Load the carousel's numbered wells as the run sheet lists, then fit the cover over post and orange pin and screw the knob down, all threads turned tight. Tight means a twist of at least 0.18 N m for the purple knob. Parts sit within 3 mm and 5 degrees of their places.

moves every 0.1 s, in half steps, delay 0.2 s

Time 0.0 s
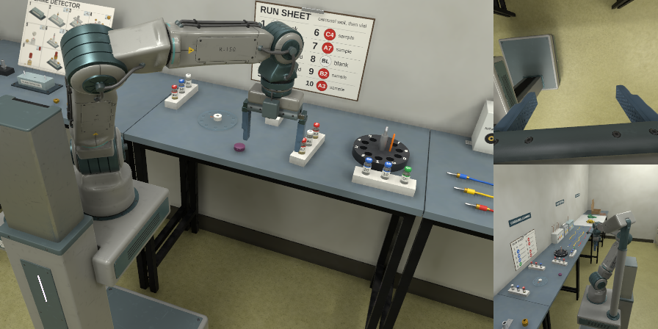C534 R520633465500600500594500467110e439572432

hold
B500500498
B500500493
B500500486
B500500478
B500500471
B500500465
R500500498 B500500459
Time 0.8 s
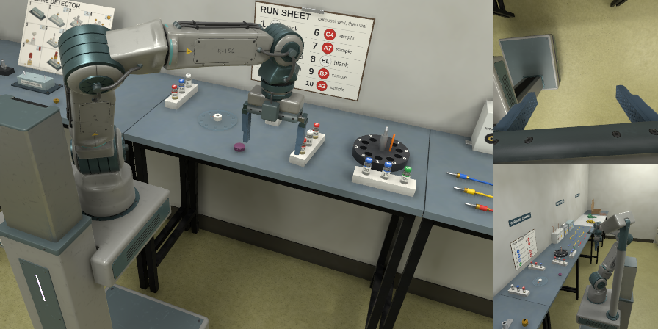C534 R519633460500600500593500463110e437572430

B500500453
B500500448
B500500442
B500500437
B500500432
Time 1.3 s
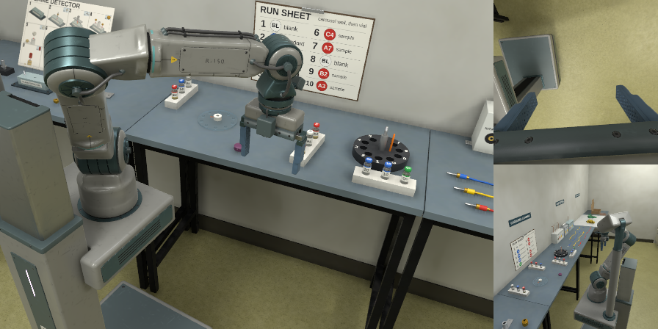C534 R517633442500600500585500448110e430572426

R498500500 B500500428
B500500424
B500500421
B500500418
B500500415
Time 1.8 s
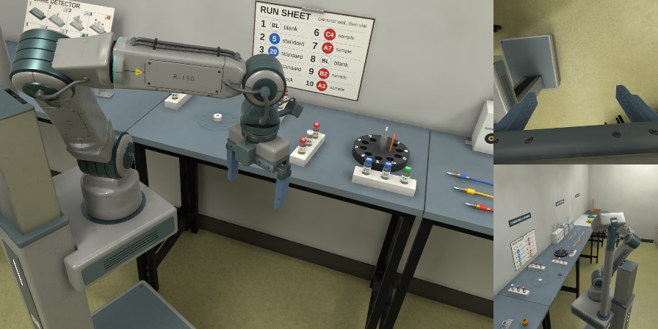C534 R507633415500600500569500428110e418572422

B500500413
B500500412
B500500412
B500500412
B500500413
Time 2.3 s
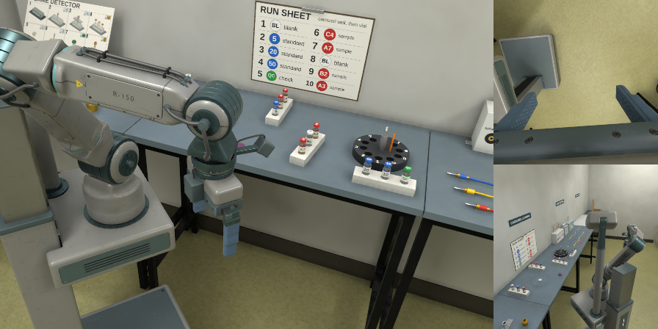C534 R486633388500600500544500410110e404572422

B500500414
B500500415
B500500417
B500500420
B500500424
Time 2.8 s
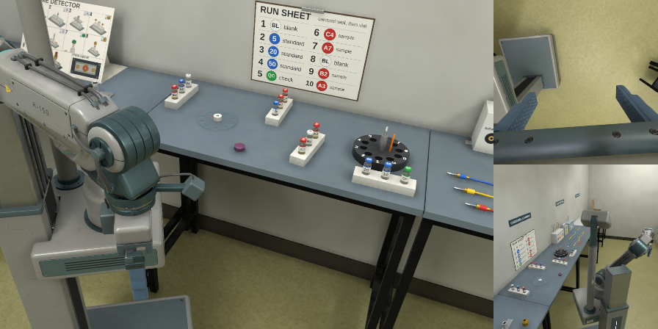C534 R458633369500600500513500401110e391572426

B500500428
B500500432
B500500436
B500500442
B500500448
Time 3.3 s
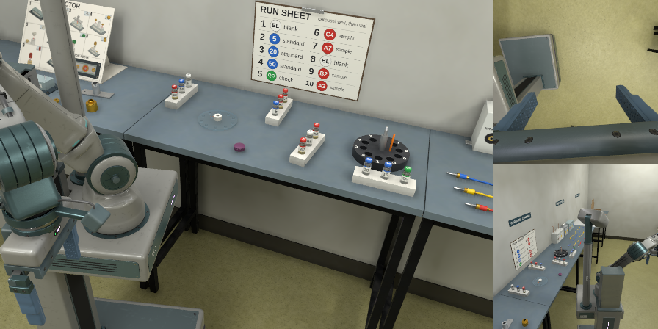C534 R430633360500600500487500401110e381572433

B500500454
B500500459
B500500465
B500500472
R502500498 B500500480
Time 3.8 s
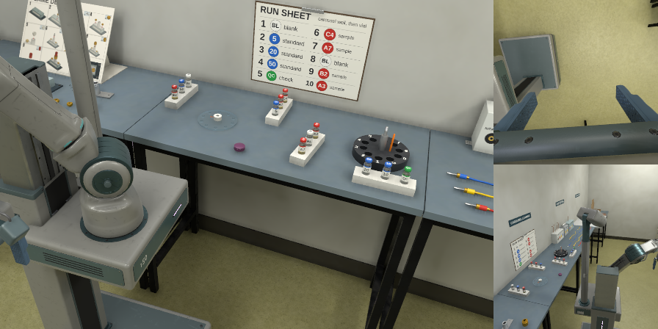C534 R411633358500600500469500405110e376572438

B500500487
R502500500 B500500493
B501500500
B504500510
B508500521
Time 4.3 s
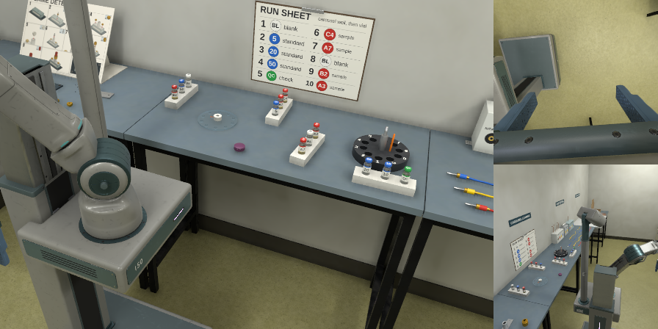C534 R405633358500600500464500407110e375572440

R504500499 B513500533
B517501542
B520501550
B523501557
B526502563
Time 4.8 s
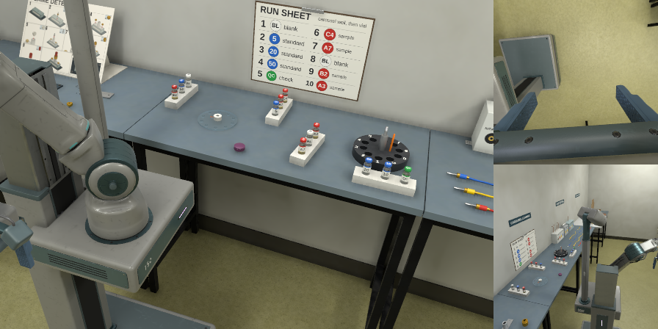C534 R422633356500600500474500404110e385572433

R502500500 B529502570
B531502575
B532502578
B533503582
B533503583
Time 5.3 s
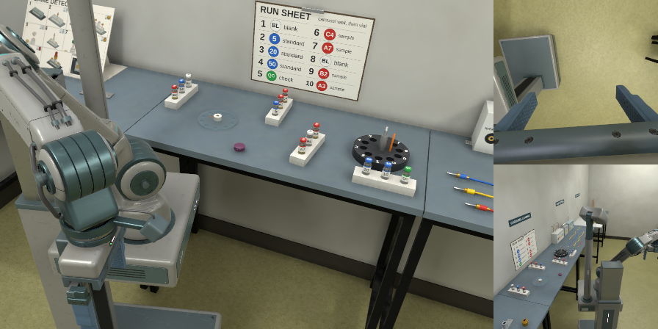C534 R464633359500600500498500400110e409572424

B534503582
B533503579
B532503577
B531503574
B529502568
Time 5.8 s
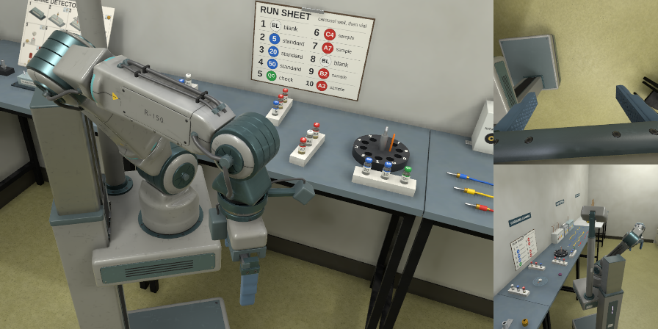C534 R511633376500600500529500404110e440572422

B526502562
B523502555
B520502548
B516501538
B512501529
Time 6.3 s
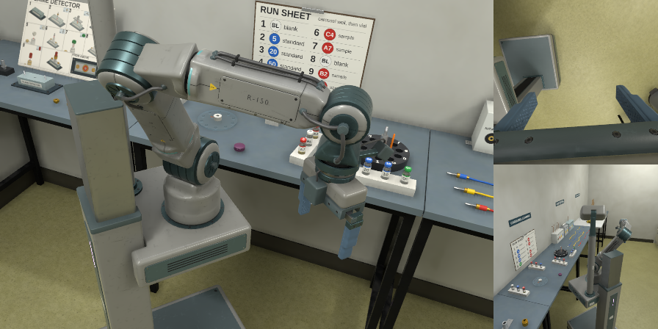C534 R544633399500600500550500414110e462572426

B508501521
R498500498 B504501512
hold
hold
hold
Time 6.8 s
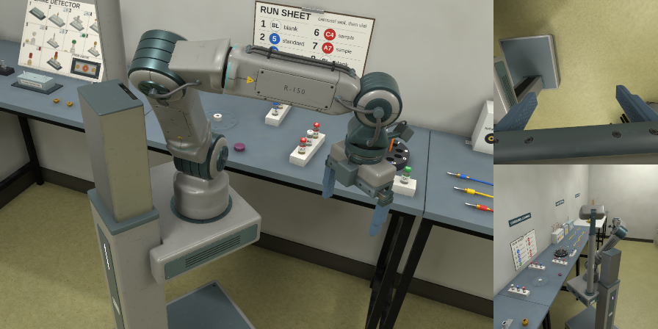C534 R553633408500600500557500418110e468572428

hold
R502508539500500500460 B500500500
R504516578500498500460
R508522612500498500460
R508524620500500500463
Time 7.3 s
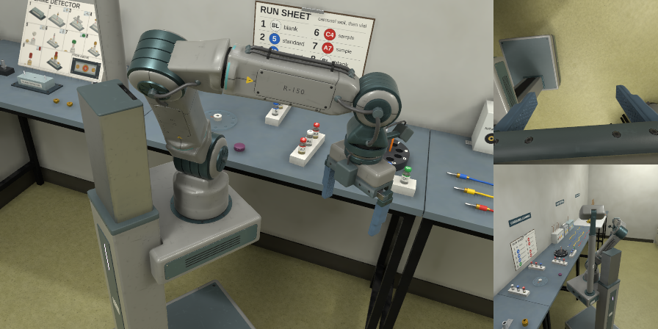C534 R553634413500600500557500418086e467570431

R507526626500500500500
R508526628500498500500e512482533
R508528628
R509528626502498500500
R508528628
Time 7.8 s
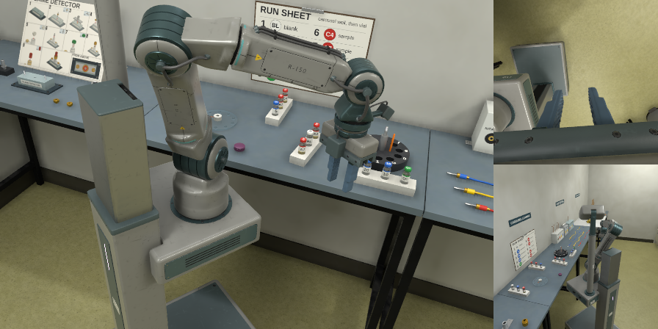C534 R555641445500600499558500419035e470564442

R508528628502498498500
R508528628
R506526628502498500500e543480560
R508528628
R509530626502498498500
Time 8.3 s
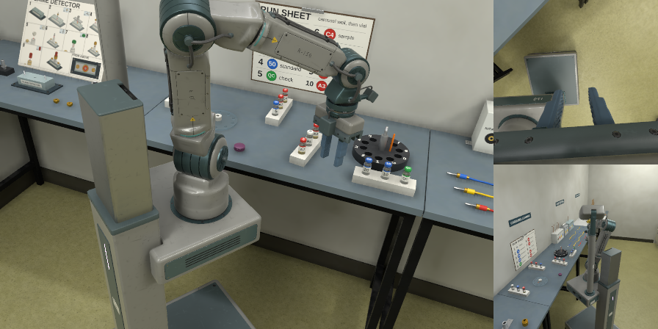C534 R557648478500600500559500419035e479558457

R508530628500496498500
R508528628
R508530628502498500500
R508532628
R508534628502498498500
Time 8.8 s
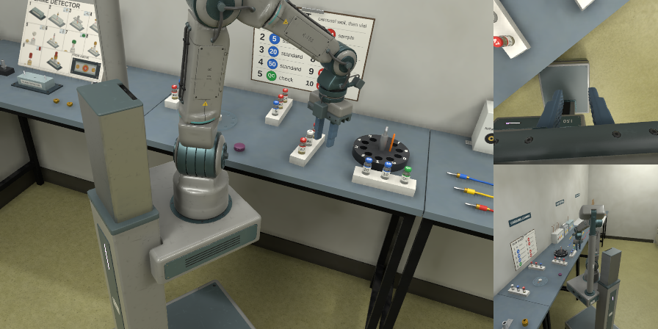C534 R559656512500600499561499420035e487556488

R508534628
R509536626502498500500
R510538622502496500500
R509544606e512542592
R506542583
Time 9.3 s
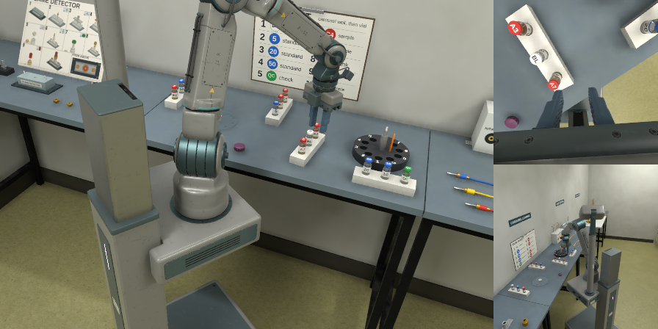C534 R560666545499600499561500421035e491564519

R504526548
R503508517
hold
hold
R491530494
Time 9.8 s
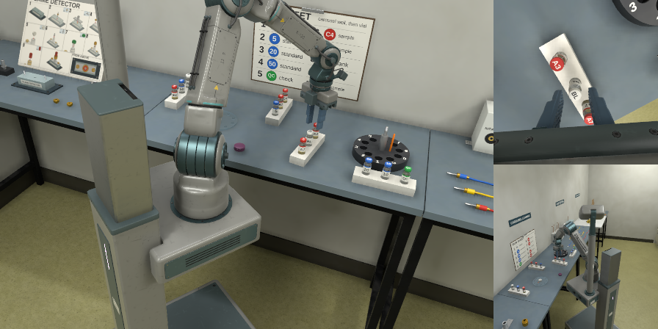C534 R561673559500600500562500422035e492569529

R484556491
R487556493
R495540497
R498520498
hold
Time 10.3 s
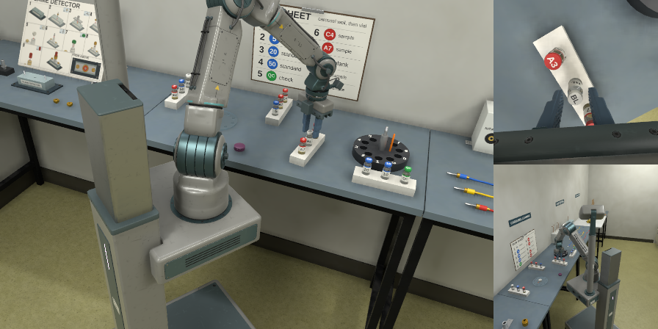C534 R559682558500600500562500422035e494571532

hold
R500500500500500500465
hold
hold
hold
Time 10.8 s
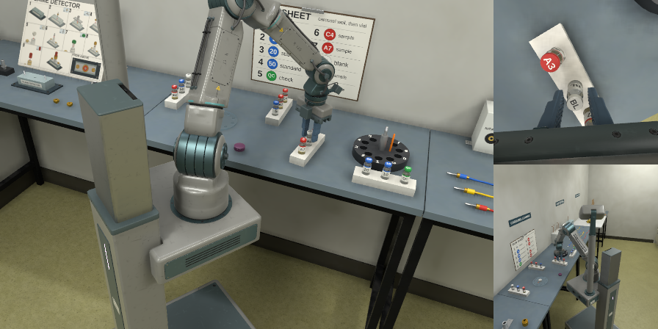C534 R559684558500600500562500422021e494571533

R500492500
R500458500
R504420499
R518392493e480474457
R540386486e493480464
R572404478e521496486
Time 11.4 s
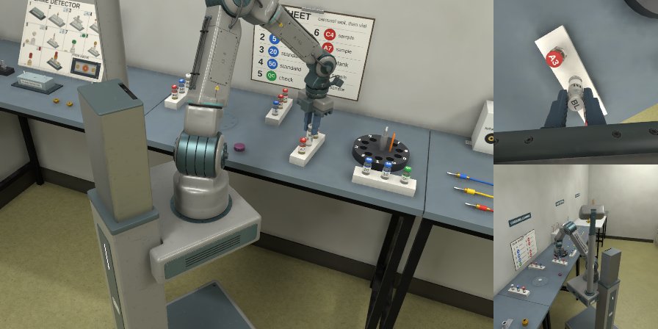C534 R560673557500600500562500422022e491567526

R603432468e551514510
R622464464e574532527
R628484463
R630496461
R628502461
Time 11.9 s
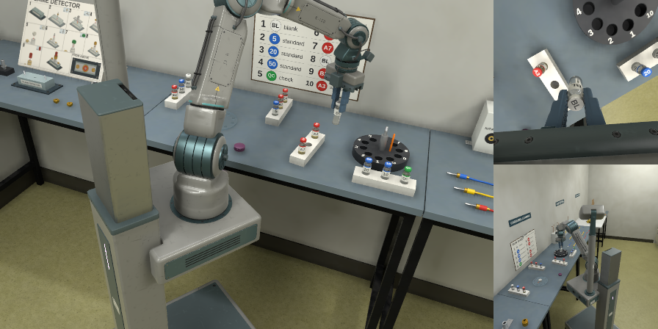C534 R583654550500600500562500422021e505571528

R615510466
R593514472
R553510482
R517504495
R500498502
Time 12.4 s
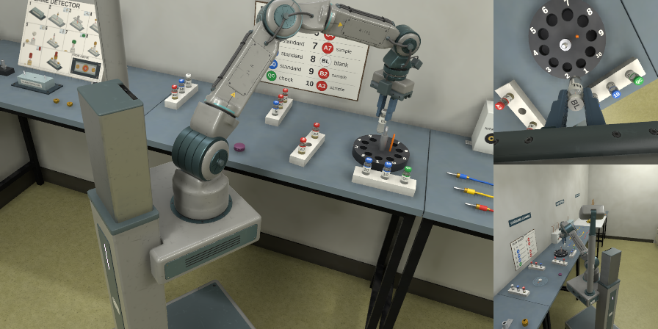C534 R613655542499600500562500422021e527584530

hold
R500506500
R498540502
R497576504498502500500e505522524
R497592504e509528526
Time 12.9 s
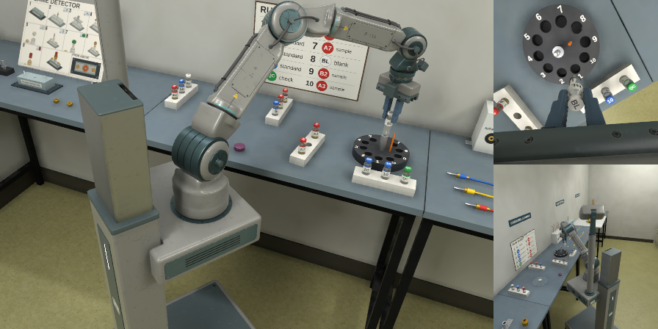C534 R613657542500600500562500422021e527584530

R498586502e512526521
R498570498
R500556498
R502544500
R500532502
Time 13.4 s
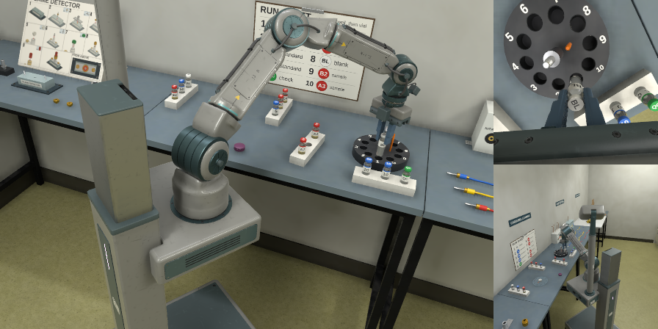C534 R613678542500600499562499421021e530591535

R500518502
hold
hold
hold
hold
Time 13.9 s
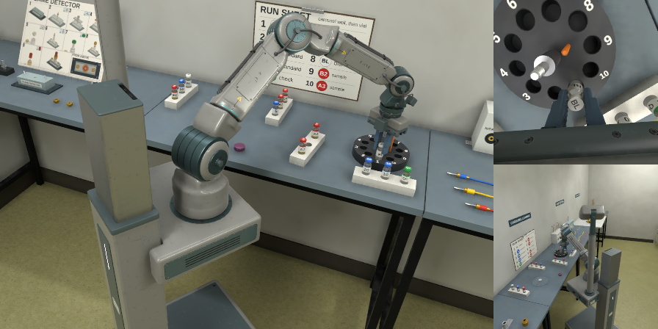C534 R613684542500600499562499421021e531592536

R500500500502500500514
hold
R500500500500500500500
hold
R500476500
R500436498
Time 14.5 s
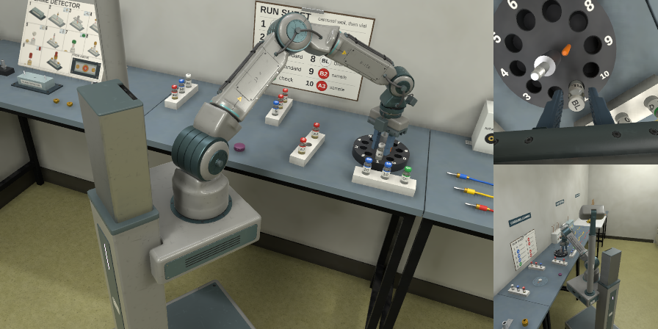C534 R613684542500600499562499421035e531592536

R488408508500498500500
R466406526500494500500e454460495
R439428551500490500500e438460506
R412462572500486500500e424462511
R397486583500484500500e420466512
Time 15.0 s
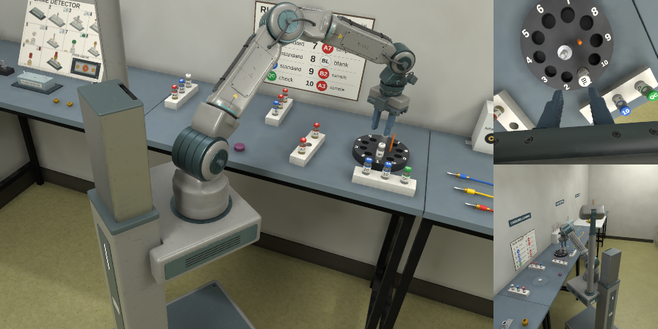C534 R606664548500600499565499424035e522584534

R392496588500484500500e422470513
R392498588500484500500e428476512
R392500588500484502500e433482509
R392500588500484502500e437486508
R393502586500484500500e441490508
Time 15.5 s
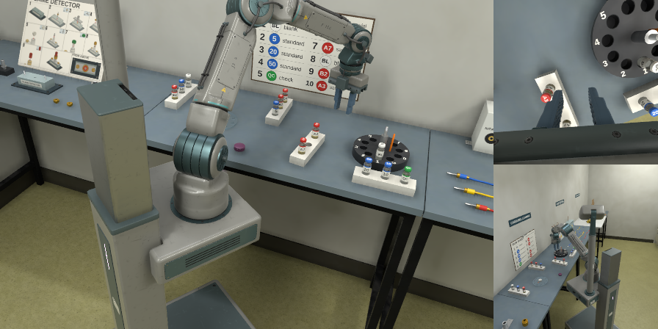C534 R578662571501600500575499434035e501576537

R393502586500484500500e443494509
R392504588502484500500e449500512
R394510589502484500500e452506517
R394520587500484500500e456514524
R409538575500484502500e465520530
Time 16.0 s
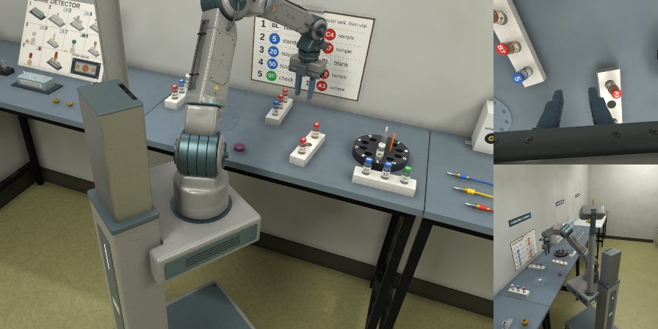C534 R550664594501600500584499446035e486575539

R431558555500486502500
R461556533502492500500
R483530513502496500500
hold
hold
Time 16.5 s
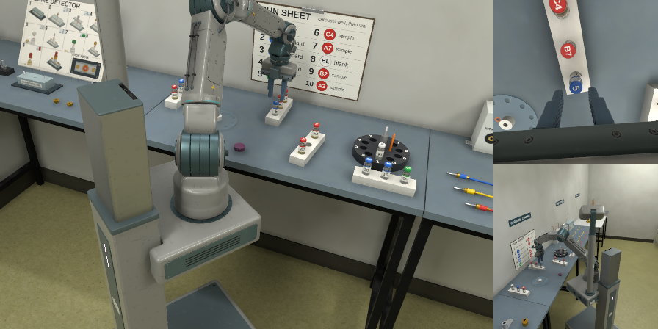C534 R534675607501600500589499455035e481580546

R500498500
hold
hold
R500498500
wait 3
R504526501
R508552502
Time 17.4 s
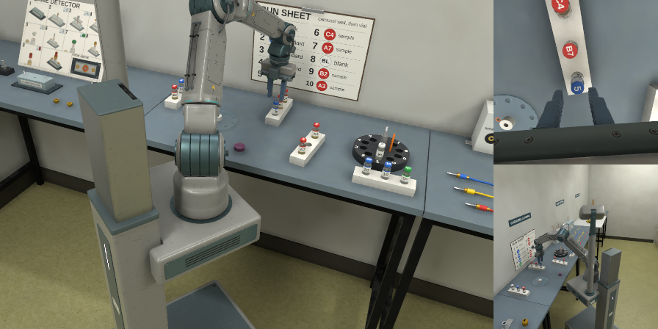C534 R534674607500600500589500455035e481580546

R506556501
R502538498
R500518498
hold
R500500500
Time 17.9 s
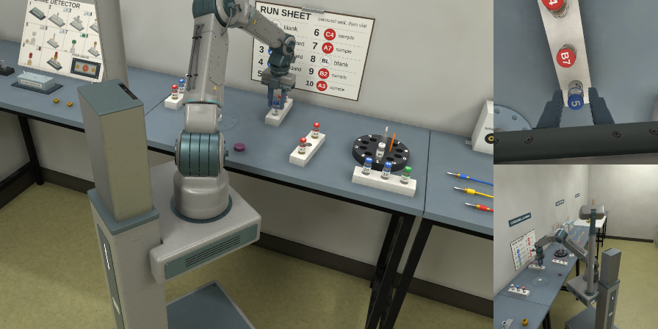C534 R535684607500600500589500455035e482584549

hold
R500500500500500500465
hold
hold
hold
